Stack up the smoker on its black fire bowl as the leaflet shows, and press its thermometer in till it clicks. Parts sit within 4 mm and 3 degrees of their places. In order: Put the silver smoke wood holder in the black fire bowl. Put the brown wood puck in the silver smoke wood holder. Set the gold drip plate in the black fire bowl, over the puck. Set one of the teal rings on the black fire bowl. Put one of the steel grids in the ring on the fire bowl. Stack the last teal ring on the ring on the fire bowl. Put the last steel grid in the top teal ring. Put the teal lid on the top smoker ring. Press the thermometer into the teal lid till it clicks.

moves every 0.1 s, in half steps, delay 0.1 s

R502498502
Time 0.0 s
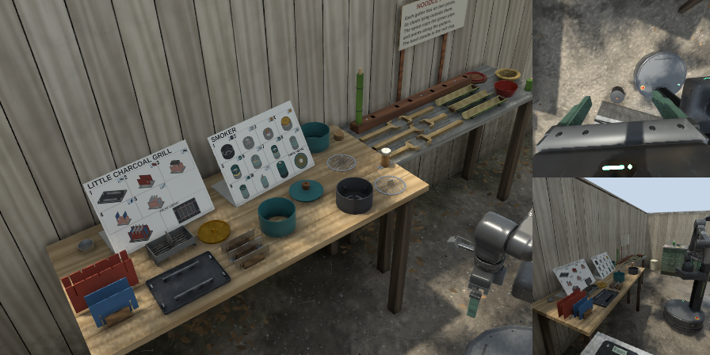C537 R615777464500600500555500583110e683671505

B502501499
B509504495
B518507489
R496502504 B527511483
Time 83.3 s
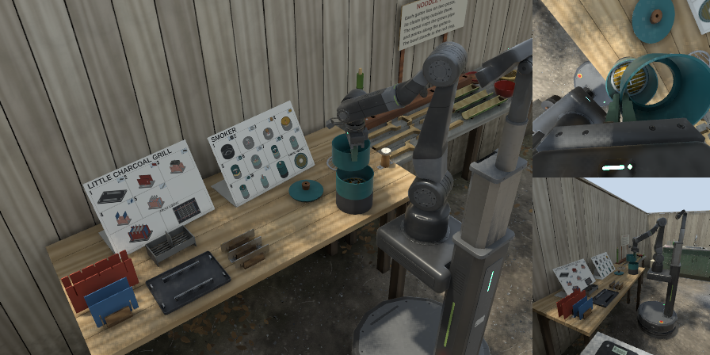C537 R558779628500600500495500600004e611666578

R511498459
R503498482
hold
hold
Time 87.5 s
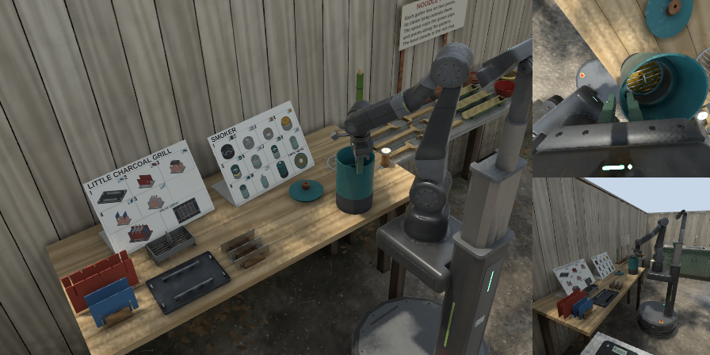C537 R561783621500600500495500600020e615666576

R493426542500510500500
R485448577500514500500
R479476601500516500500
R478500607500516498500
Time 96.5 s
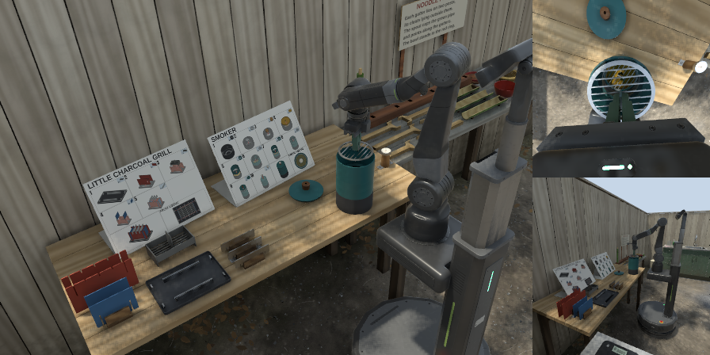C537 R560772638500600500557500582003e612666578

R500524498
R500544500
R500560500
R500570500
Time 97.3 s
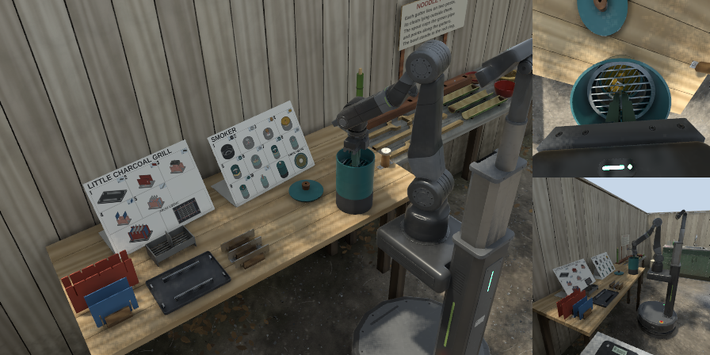C537 R560791638500600500557500582003e600667586

R500520498
R500510500
hold
hold
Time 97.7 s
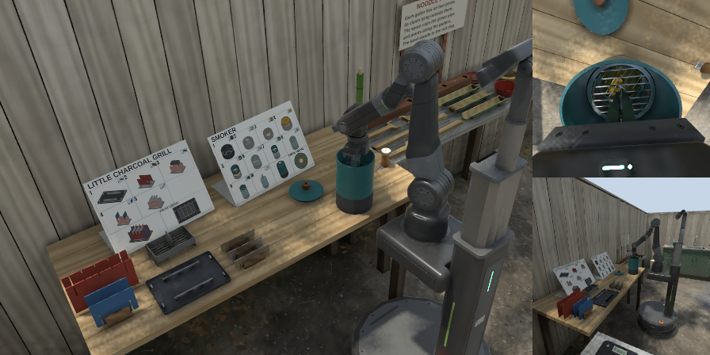C537 R560796638500600500557500582003e597668589

R502500500500500500518
hold
hold
hold
R500500500
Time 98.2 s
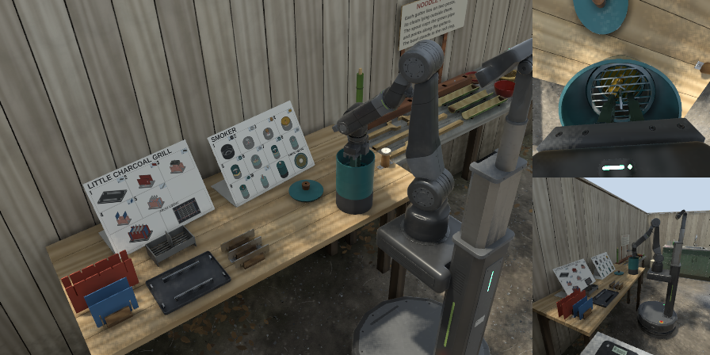C537 R560796638500600500557500582021e597668589

hold
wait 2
R500486498
R500470498
R502444500
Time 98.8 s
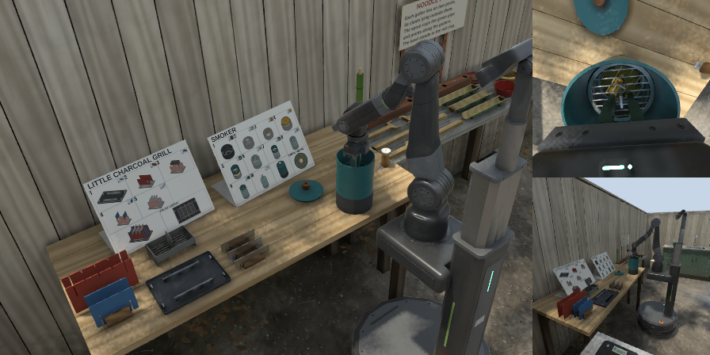C537 R560794637500600500557500582021e598668589

R500422502500500500537
R488412505500502500500
R469418514
R440446530
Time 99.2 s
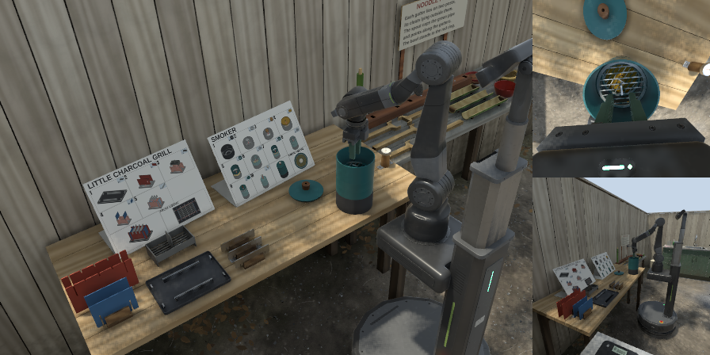C537 R558778638500600500558500581038e607666581

R415478540500502500500
R403502545500504500500
R402510547500504500500
R407522546
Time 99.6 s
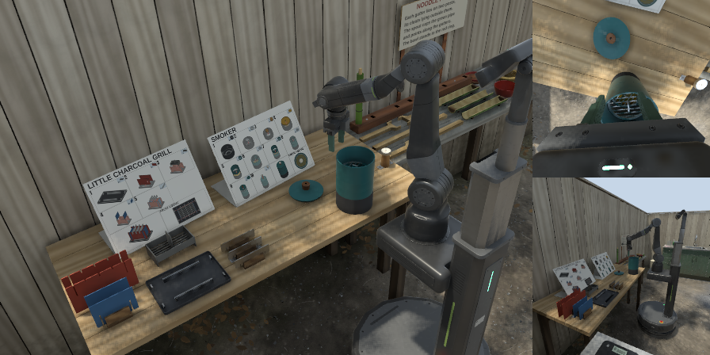C537 R540774647500600500560500580058e598667588

R411534542500502500500
R421552539500504500500
R431570533500504502500
R448586524
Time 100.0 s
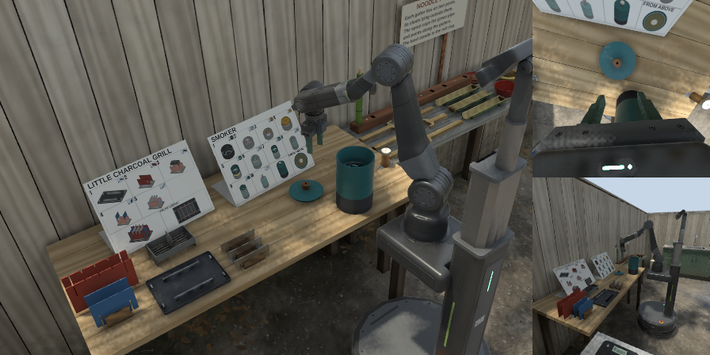C537 R522783655501600500561500579058e579673599

R463594517502502502500
R479600511502504502500
R490602505
R496598502500502500500
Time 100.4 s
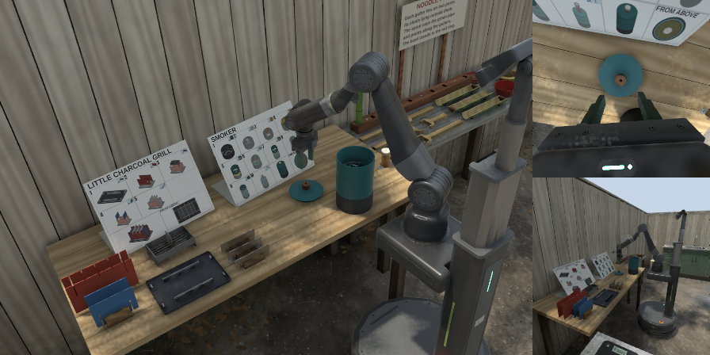C537 R514803659500600500563500578058e564682608

R500588500500502500500
R502564500
R504538500500502502500
R504516498
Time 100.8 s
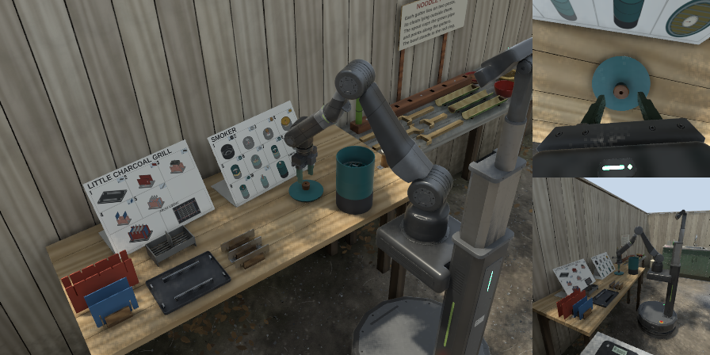C537 R514820659500600500564500577058e555691614

hold
hold
hold
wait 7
R502506498
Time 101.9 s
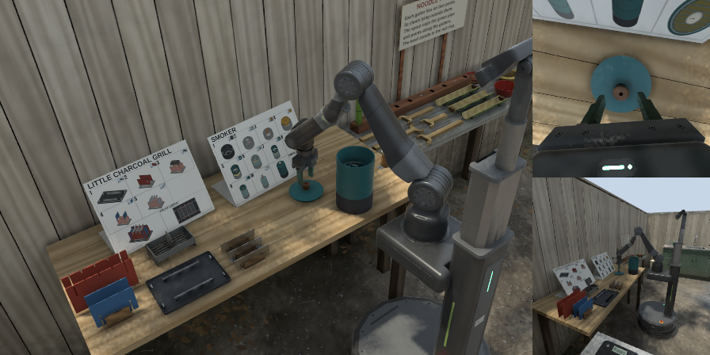C537 R514821659500600500564500577058e554691615

R502514498
R502528498
R502536498
R502534498
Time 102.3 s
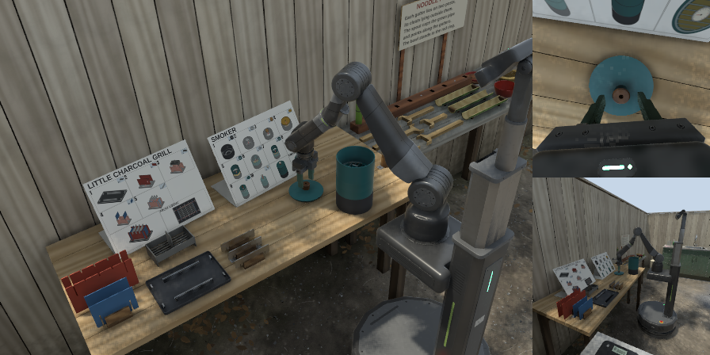C537 R514826659500600500564500577058e552693616

R502522500
hold
R502500500
R502498498502500500460
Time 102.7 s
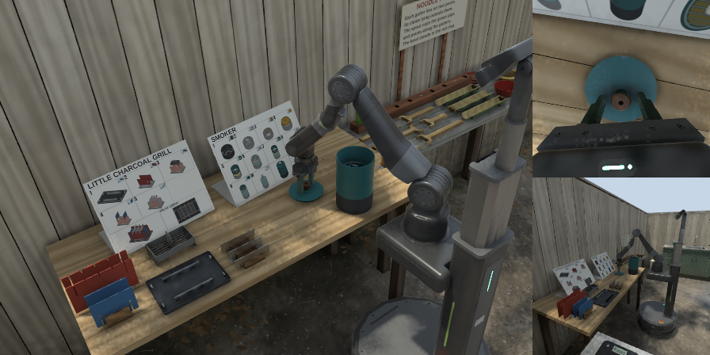C537 R514830659500600500564500577058e549696618

R502498498502500500460
R500498500500500500460
hold
R502500500500500500460
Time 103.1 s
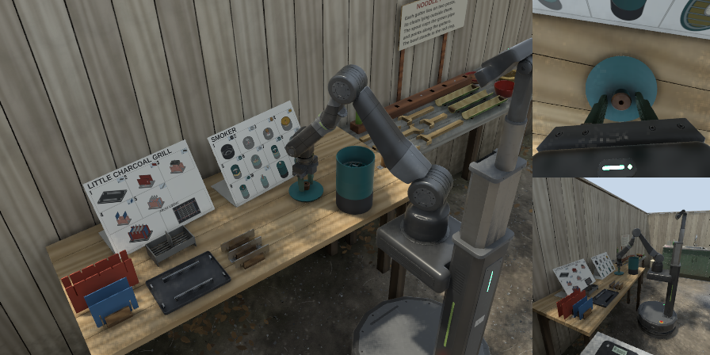C537 R514830659500600500564500577039e549696617

R504498498500500500468
hold
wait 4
R500484500
R500466500
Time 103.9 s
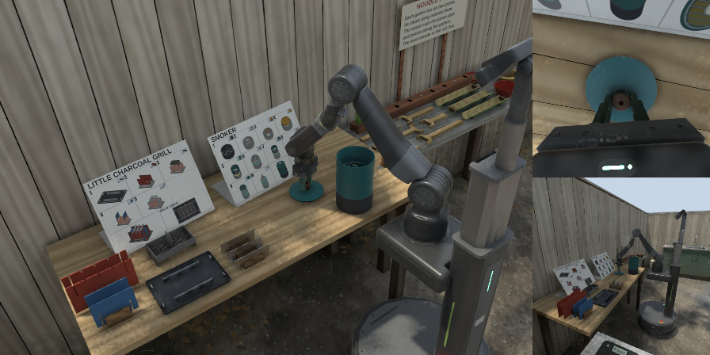C537 R514830659500600500564500577032e549696617

R502436498
R504410498
R502390500
R502384500
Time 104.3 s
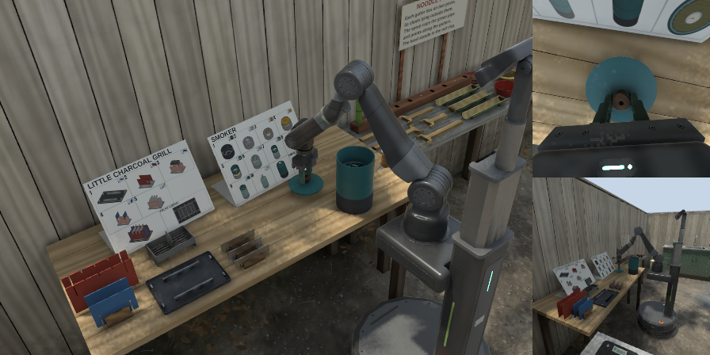C537 R514818659500600500564500577032e555690613

R502384500
R504386500
R504386500
R508386499
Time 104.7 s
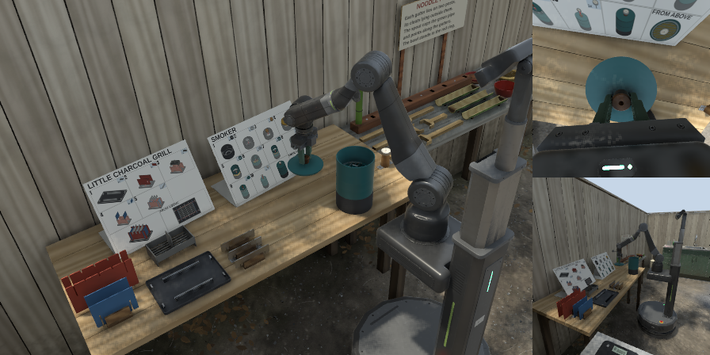C537 R514794659500600500564500577032e567680606

R518386501
R532394500
R561422490
R588454474
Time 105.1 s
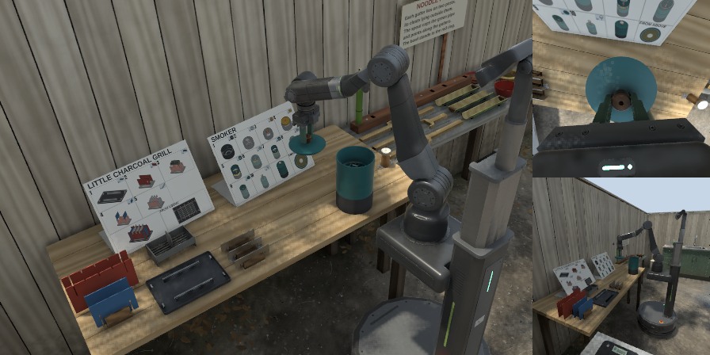C537 R518771659500600500564500577032e578674600

R601474459
R600482447
R598486441
R597490439
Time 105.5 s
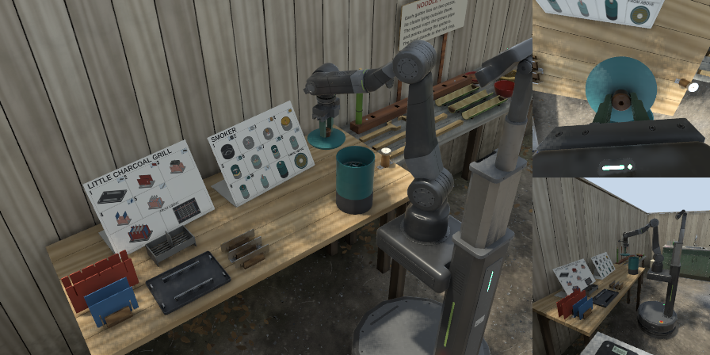C537 R537764652500600500564500577032e595668590

R590500440
R580512447
R555520466
R529522482
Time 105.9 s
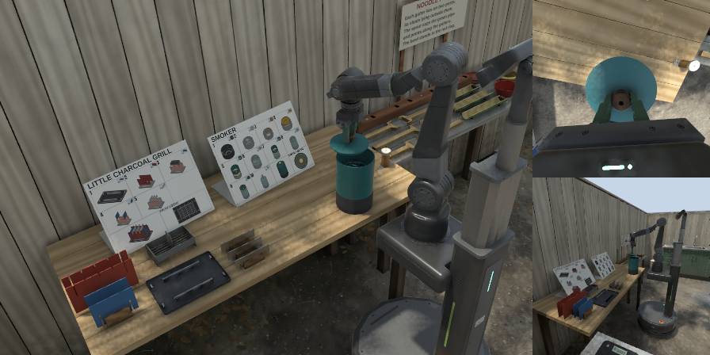C537 R556764640500600500564500577032e612666577

R509514493
R502504498
hold
hold
